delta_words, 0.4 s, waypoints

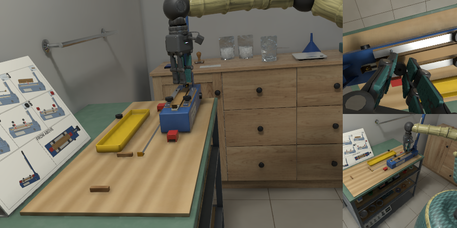R 16 224 1208, 0 100 0, -64 0 -77, 21. Base. Camera 353, -3 28 96, 100 10 0

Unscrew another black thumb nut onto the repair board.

R left 141 near 36 cw 26 close 9 B500500500
